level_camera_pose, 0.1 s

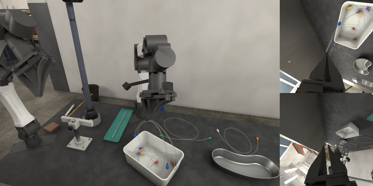R -317 227 407, 61 65 -45, 6 53 85, 11. L 26 320 404, 0 83 -55, 68 40 61, 1. Camera 602, 0 49 87, 100 0 0
R421557352561565455506553585011 L506580351500583445568540561001

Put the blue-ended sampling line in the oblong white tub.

L509587357501589454555537575000
